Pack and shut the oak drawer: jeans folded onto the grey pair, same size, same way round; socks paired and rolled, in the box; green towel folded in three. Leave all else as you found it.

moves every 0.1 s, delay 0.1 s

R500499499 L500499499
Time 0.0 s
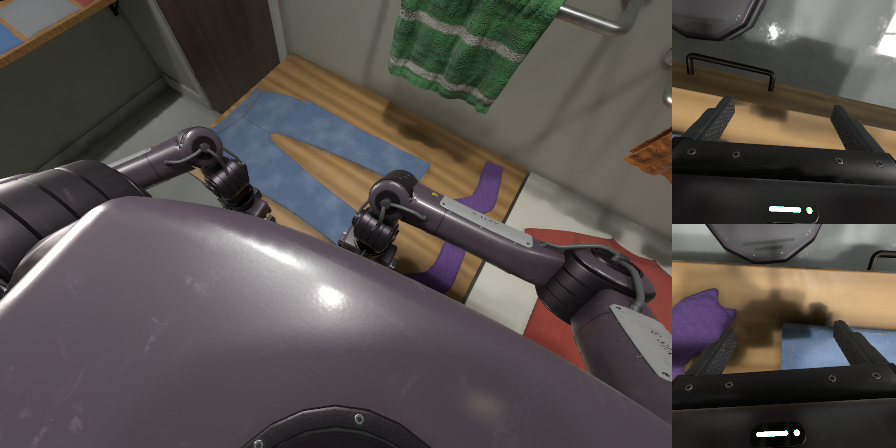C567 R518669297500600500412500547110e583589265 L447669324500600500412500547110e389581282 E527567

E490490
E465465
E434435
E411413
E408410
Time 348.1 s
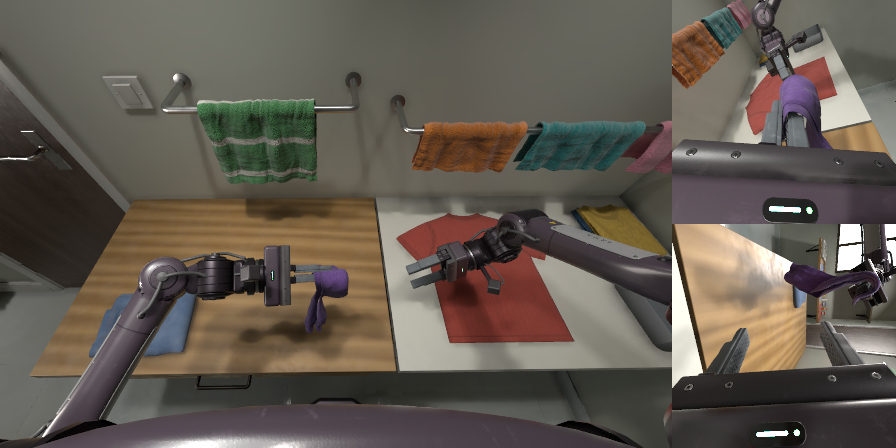C552 R544650325408532479467405501080e612574277 L498623316597521515503551414004e407615236 E500552

R496504497486504501500 L498497496501503500500
R497502498491503501500 L498498497501502500500
L499499498
hold
hold
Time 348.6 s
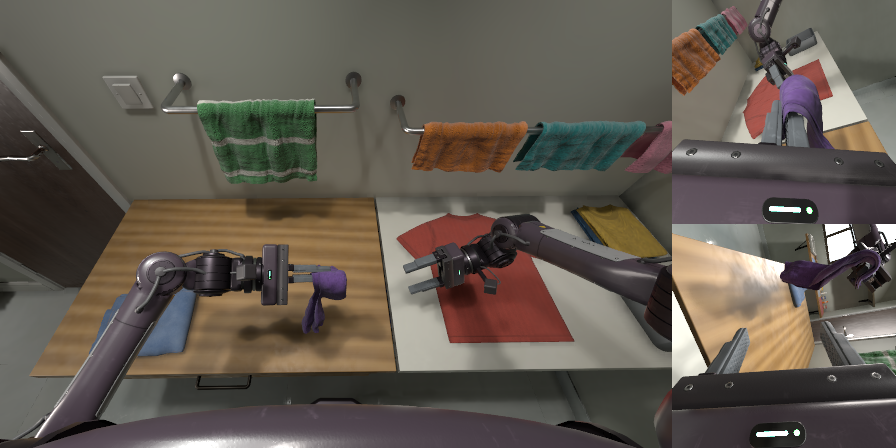C552 R543651325406527479469406515080e610577279 L497623316597521512500552414004e406614237 E500552

hold
hold
Re501495502
hold
R499500498498500500500e499496502
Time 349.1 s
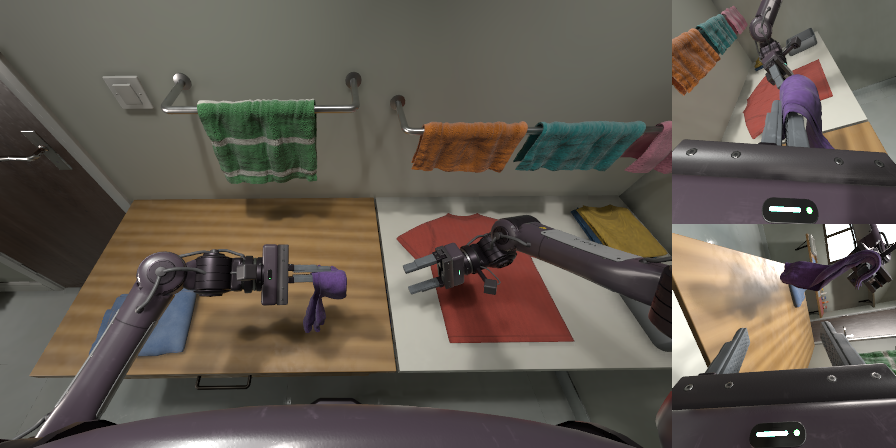C552 R543651325406527479469406515080e611576279 L497623316597521512500552414004e406614237 E500552

R497502497493502500500 L499498498501501500500
R495503497487503500500 L499497497501502500500
R495504498484503501500 L498497496501503500500
R495504498484503501500 L498497497501503500500
R494504497484503501500 L498497497501503500500
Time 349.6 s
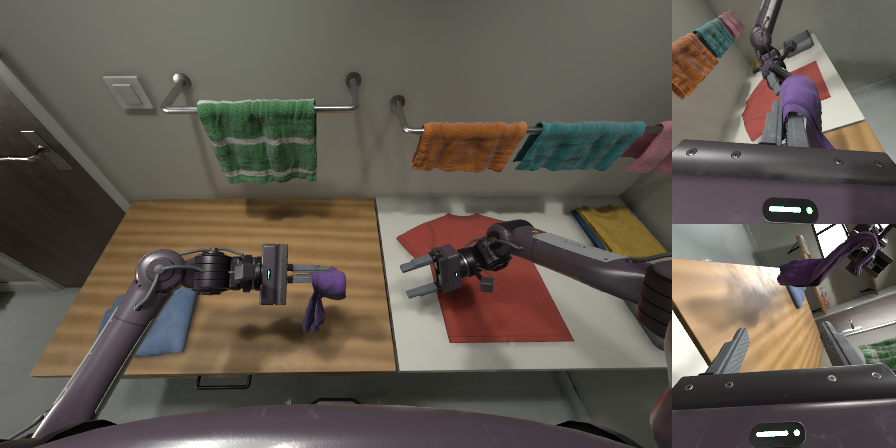C552 R541653324405521477471412538080e608579281 L497622315597521509497553415004e405614238 E500552

R494504497484503500500 L499497497501503500500
R494504497484503500500 L499497496501502500500
R494504497485502500500 L499497496501502501500
R494504497485502500500 L499498497501502501500
R494504497484502500500 L499498498501503500500
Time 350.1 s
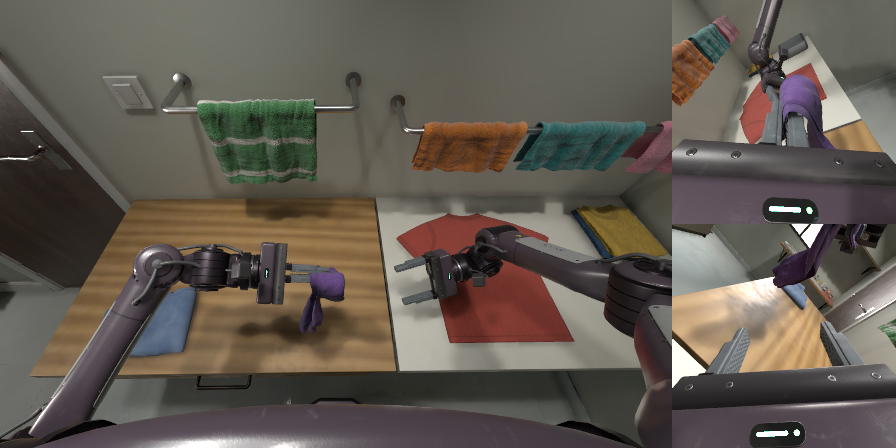C552 R538656324404514477474427564080e602584284 L497620314598521505493554416004e404613240 E500552

R494504497484502500500 L499498497
R494504498484501500500 L499497497501502500500
R493503497484501500500 L499497497501502500500
R493503497484501499500 L499498497501502500500
R494504497484501499500 L499498497501502500500
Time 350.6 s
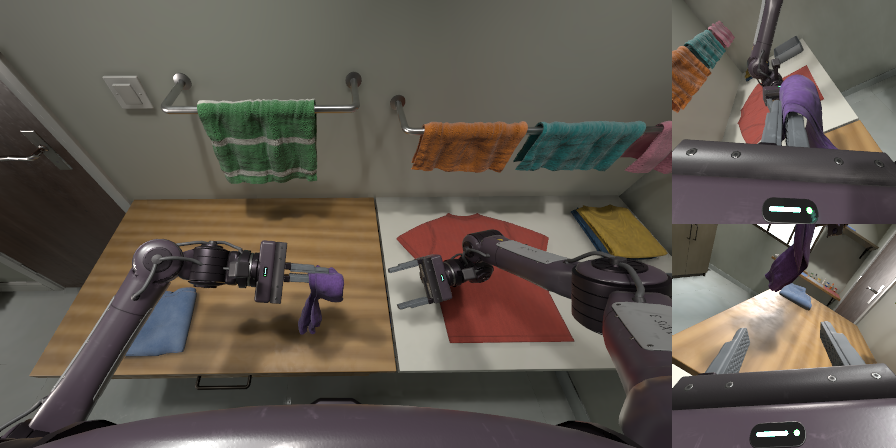C552 R535658323403506476476451584080e594588287 L496620313598521502490555417004e404613242 E500552

R493504497484500499500 Le495496506
R493503497484500499500 L499498498500502500500
R493503498485500499500 Le493495506
R493503497485500498500e491506501 L500499497501501500500
R494502497486500498500e495505499 L500499497501501500500
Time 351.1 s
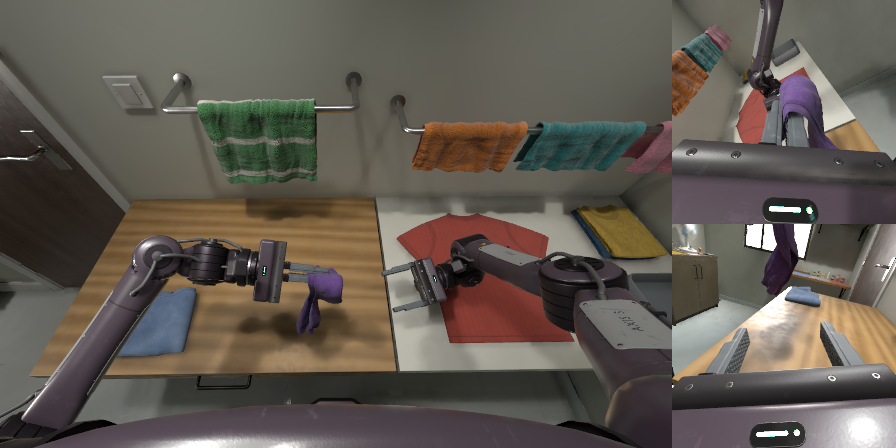C552 R532661322403501475475479594080e587591289 L496619312598521499488556418004e401610243 E500552

R498501498492500499500e496503499
R499500499
hold
R499499499500500500500
hold
R500499498
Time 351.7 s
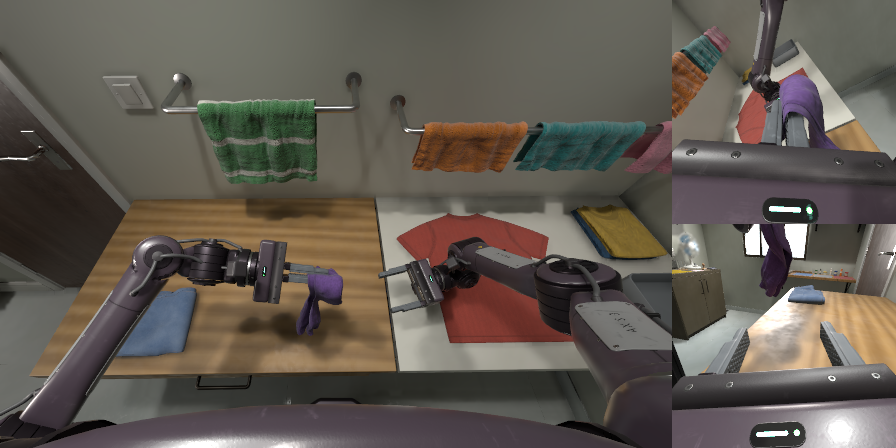C552 R531661322403500475475486596080e587592289 L496619312598521499487556418004e401610243 E500552

hold
hold
hold
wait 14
L500499499500500499500
L500499499500501498500
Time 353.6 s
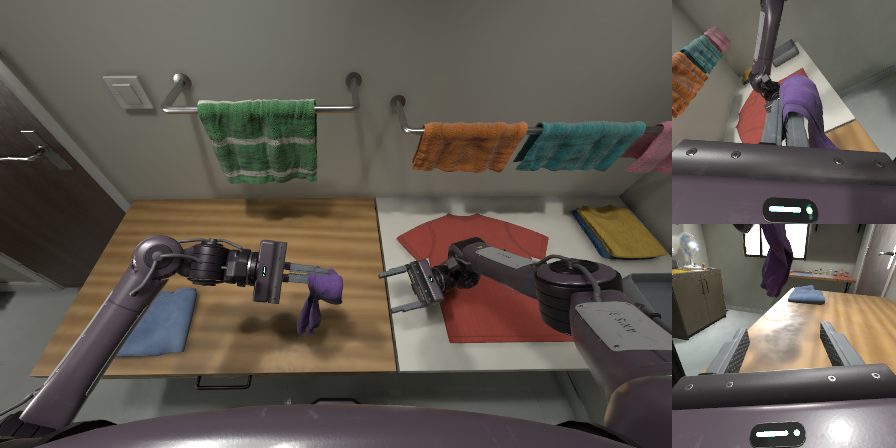C552 R531661322403500475475486596080e587592289 L496619312598521499487556418004e401611243 E500552

L499499499501501497500
L499499499501500497500
L500498498500500497500
L500498498500501496500
L500499499501501496500
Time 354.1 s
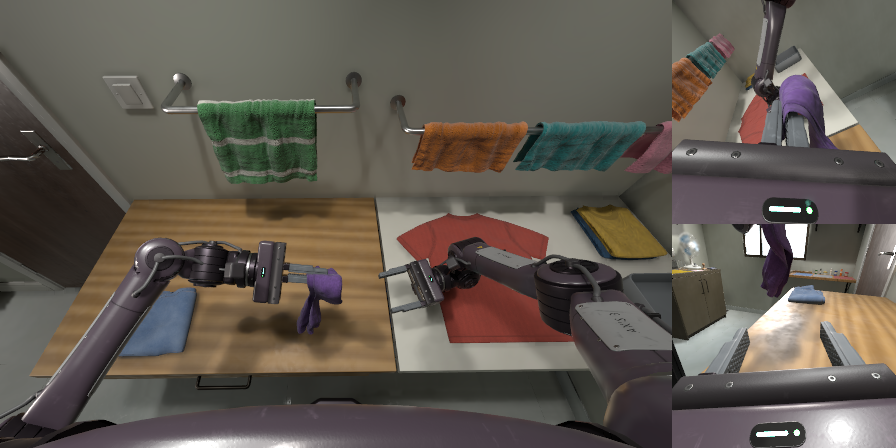C552 R531661322403500475475486596080e587592289 L496618312599515498490557418004e402611243 E500552

L500499499501500496500
L500499499500500495500
L500498499500501495500
L500498499501501495500
L500498499501500494500
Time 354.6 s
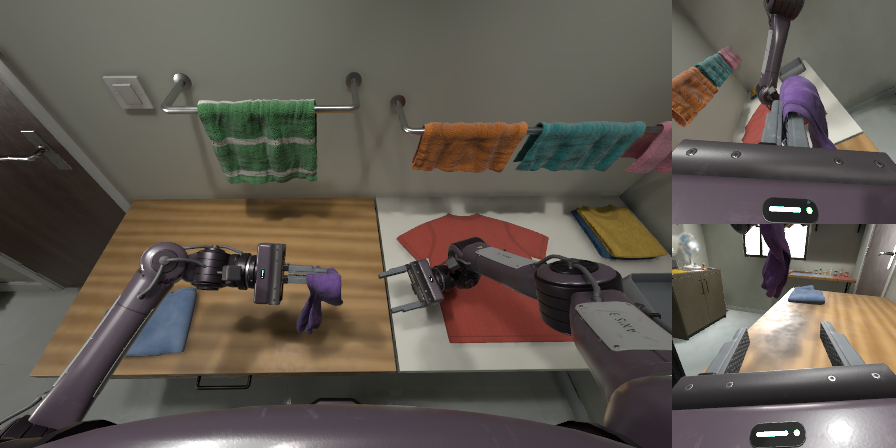C552 R531661322403500475475486596080e587592289 L496618312600506497494558419004e403612243 E500552

L500499498500500493500
L500498498500501492500
L500497499501501492500
L500497500501501492500
L500498499501501491500
